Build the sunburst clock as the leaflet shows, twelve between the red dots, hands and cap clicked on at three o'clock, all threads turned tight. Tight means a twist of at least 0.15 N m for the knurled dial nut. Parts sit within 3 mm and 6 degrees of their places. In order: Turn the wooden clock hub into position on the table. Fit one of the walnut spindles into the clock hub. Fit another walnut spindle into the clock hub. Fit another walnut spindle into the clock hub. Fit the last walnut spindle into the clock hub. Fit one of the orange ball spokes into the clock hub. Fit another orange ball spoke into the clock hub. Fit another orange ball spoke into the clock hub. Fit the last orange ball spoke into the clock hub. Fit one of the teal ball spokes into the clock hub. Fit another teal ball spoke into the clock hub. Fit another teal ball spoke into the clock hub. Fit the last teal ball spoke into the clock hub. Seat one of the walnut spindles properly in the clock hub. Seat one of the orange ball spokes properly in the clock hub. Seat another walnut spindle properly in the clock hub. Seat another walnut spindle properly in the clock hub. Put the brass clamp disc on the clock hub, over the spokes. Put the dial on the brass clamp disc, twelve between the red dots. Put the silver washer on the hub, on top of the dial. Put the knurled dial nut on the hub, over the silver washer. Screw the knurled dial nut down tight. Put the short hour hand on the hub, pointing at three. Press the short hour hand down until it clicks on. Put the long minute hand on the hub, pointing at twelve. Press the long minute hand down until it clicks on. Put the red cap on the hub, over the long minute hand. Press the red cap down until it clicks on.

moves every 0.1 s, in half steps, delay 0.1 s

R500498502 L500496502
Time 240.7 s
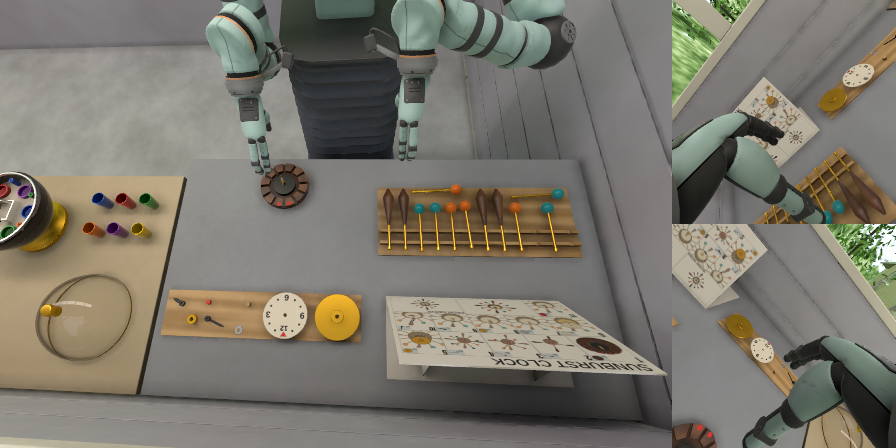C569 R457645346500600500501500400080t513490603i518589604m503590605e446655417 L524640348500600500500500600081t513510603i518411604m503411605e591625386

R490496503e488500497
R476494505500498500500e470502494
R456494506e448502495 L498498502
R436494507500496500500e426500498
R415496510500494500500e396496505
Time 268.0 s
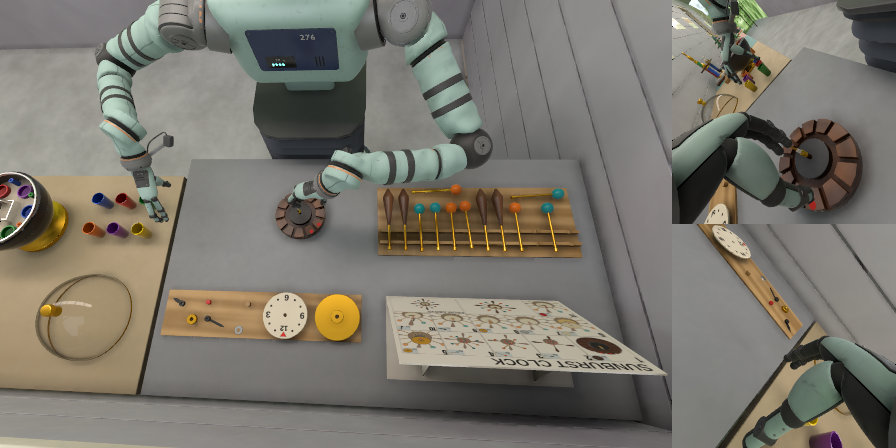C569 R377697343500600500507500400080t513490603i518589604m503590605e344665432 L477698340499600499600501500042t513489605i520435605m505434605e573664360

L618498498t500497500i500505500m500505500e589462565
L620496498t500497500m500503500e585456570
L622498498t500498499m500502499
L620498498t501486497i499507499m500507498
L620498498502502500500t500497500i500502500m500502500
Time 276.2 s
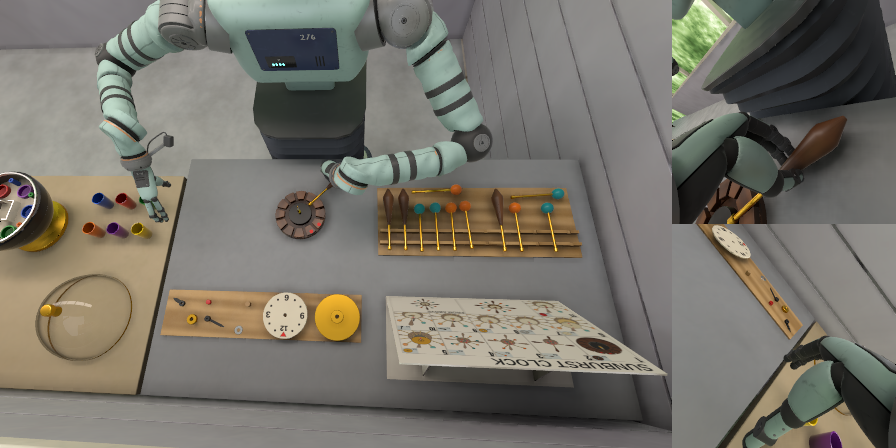C569 R377697343500600500507500400080t513490603i518589604m503590605e344665432 L487716364503600503570500429012t513473604i520447605m506449605e569675366

L500504502t500496499i500502499m500502499
L500500502t500501500i500499500m500499500
Lt500501500
Lt500501500i500498500m500498500
Lt500502500i500497500m500497500
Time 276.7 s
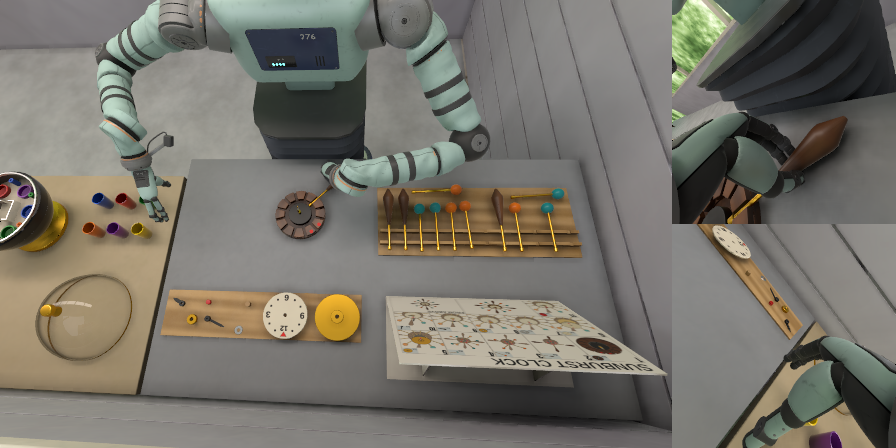C569 R377697343500600500507500400080t513490603i518589604m503590605e344665432 L487717364503600503571500429016t513475604i520446605m506448605e569675366

Lt500504500i500496500m500496500
hold
Lm500496500
hold
Lt500501500
hold
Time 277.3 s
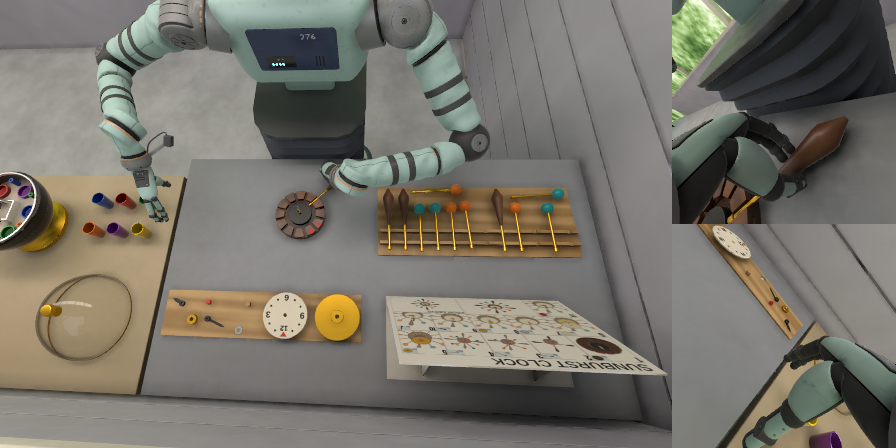C569 R377697343500600500507500400080t513490603i518589604m503590605e344665432 L487717364503600503571500429026t513480604i520441605m506441605e569675366

Li500499500
Lt500501500
hold
L502496502
L502486502
L502474500
L508460498
L518450497500496500500
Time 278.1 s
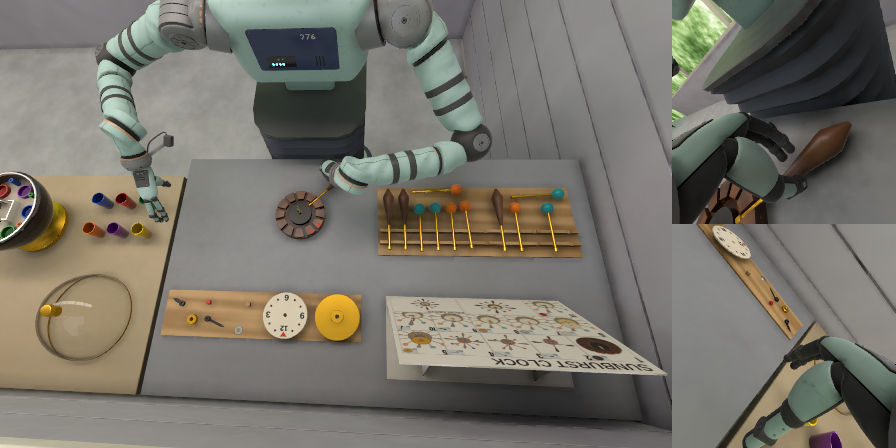C569 R377697343500600500507500400080t513490603i518589604m503590605e344665432 L487712364503600503571500429026t512480604i520441605m506441605e570672364

L551454489498490500500
L585466480496484500500
L607476477496478500500e591450565
L617484474496478500500e586446578
L620490472496478500500
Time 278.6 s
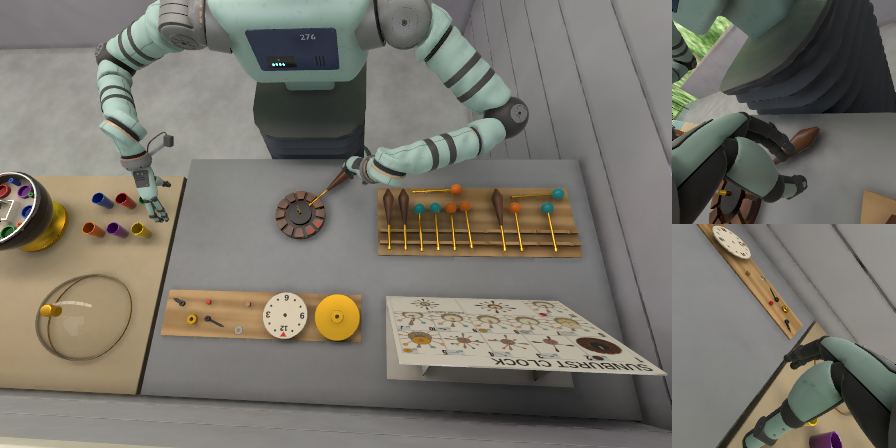C569 R377697343500600500507500400080t513490603i518589604m503590605e344665433 L510704358502600500581498441026t512480604i520441605m506441605e590659377

L618494472496476500500
L618498472496476498500
L618498472494478498500
L618498472494478498500
L618498472496476498500
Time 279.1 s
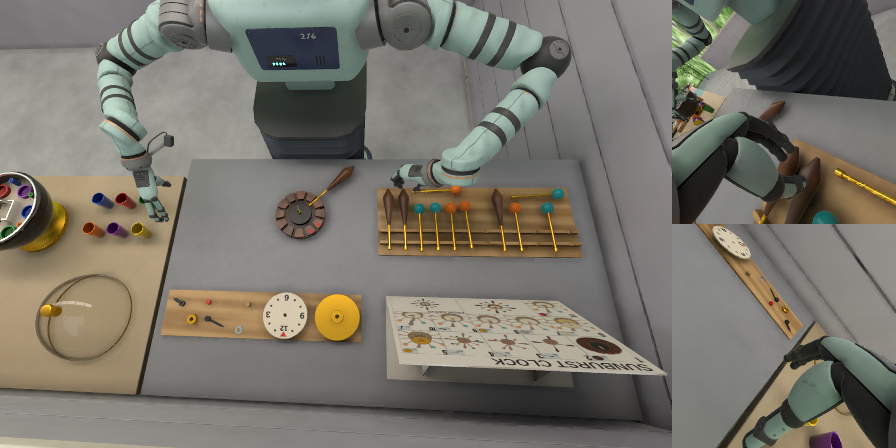C569 R377697343500600500507500400080t513490603i518589604m503590605e344665432 L542703350502600496592496461026t512480604i520441605m506441605e603640396

L618498472496476498500
L618498472494478498500
L618498472494478496500
L616500472496478496500
L607500475496478498500
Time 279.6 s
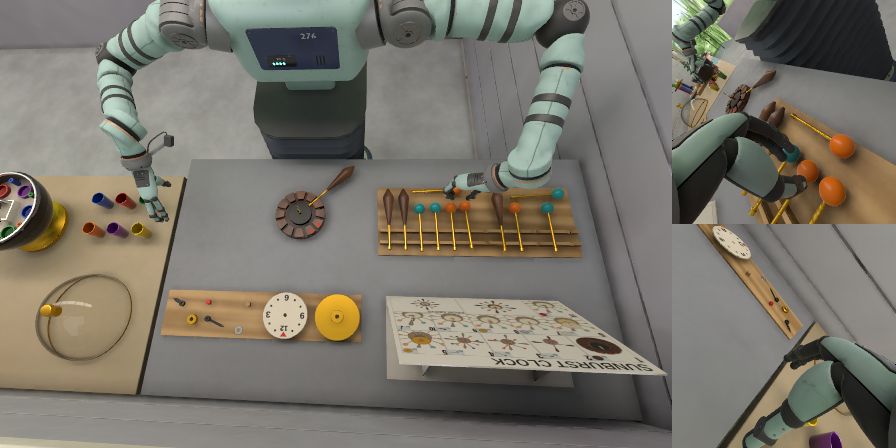C569 R377697343500600500507500400080t513490603i518589604m503590605e344665432 L575703342505600493598494481026t512480604i520441605m506441605e605630404

L597500479496480498500
L581500482496484496500
L563502485498486496500
L545502490498490498500
L528502495498494498500
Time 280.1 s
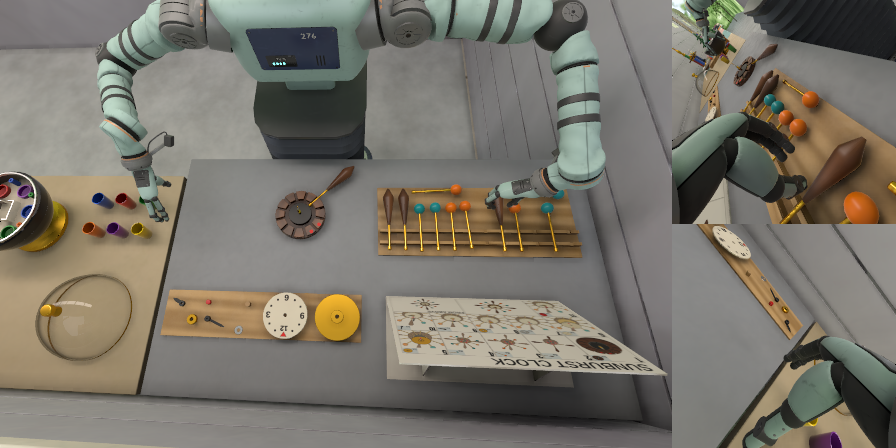C569 R377697343500600500507500400080t513490603i518589604m503590605e344665432 L595704337507599491600492496026t512480604i520441605m506441605e605632404

L512500499
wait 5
L498496502
hold
hold
L498514500
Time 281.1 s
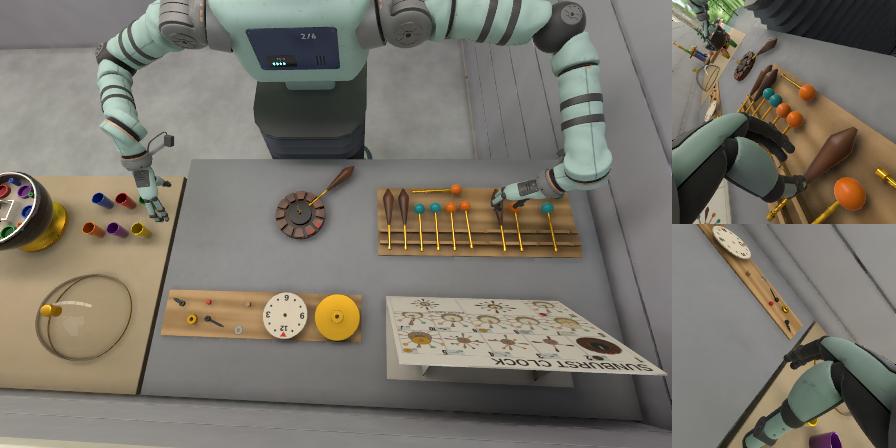C569 R377697343500600500507500400080t513490603i518589604m503590605e344665432 L597704337508599491600491497026t512480604i520441605m506441605e605633404

L498532500
L500538502
L498534502
L498528502500500500500
L498524502
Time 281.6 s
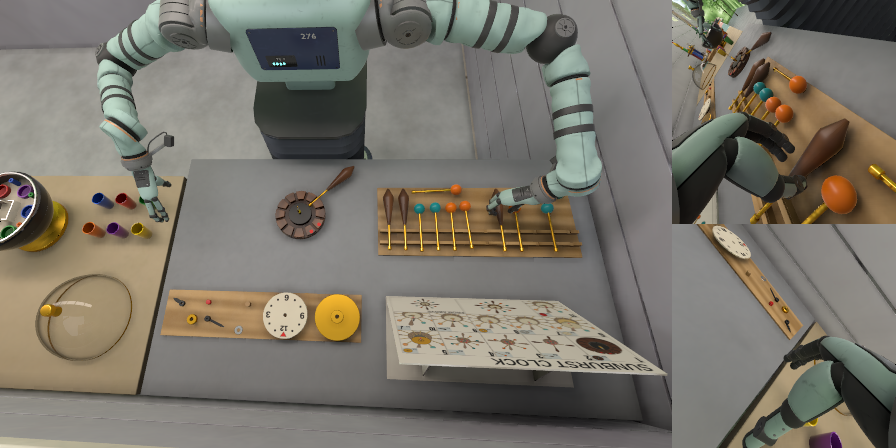C569 R377697343500600500507500400080t513490603i518589604m503590605e344665432 L597713336508599491600492497026t512480604i520441605m506441605e604641403

L500512502
L500502502
hold
Lt500498500i500502500m499502500
Lt500496500i500504500m499504500
Lt500496500m500504500
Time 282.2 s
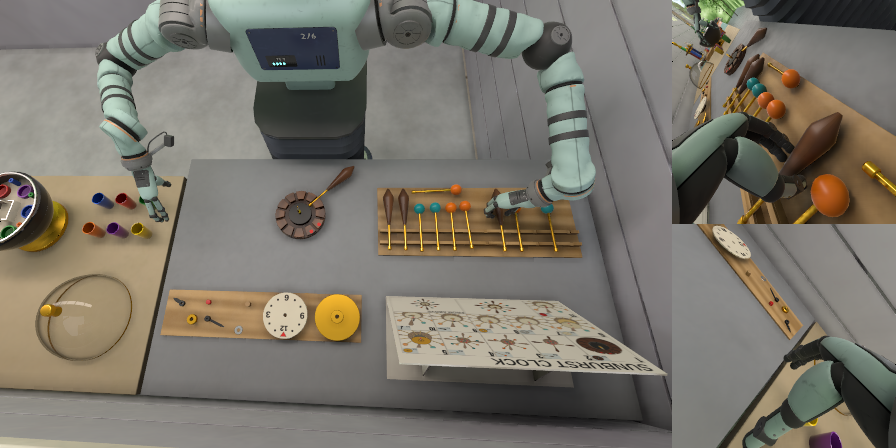C569 R377697343500600500507500400080t513490603i518589604m503590605e344665432 L597716336508599491600492497023t513479604i520443605m505443605e604643403

Lt500496500i500504500m500504500
Lt500497500i500504500m500504500
Lt500497500i500504500m500504500
Lt500501500i500501500m500504500
Li500499500m500505500
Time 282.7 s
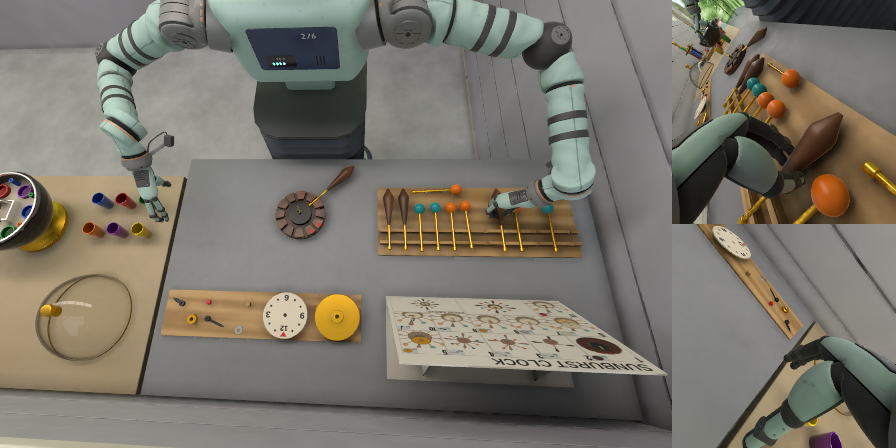C569 R377697343500600500507500400080t513490603i518589604m503590605e344665432 L597716336508599491600491497016t513476605i520447605m505449605e604643403

Lt500496499i499502499m500501499
Lt501488497i499505499m500502498
Lt502482495i499508498m500505497
hold
Li499508497m499507497
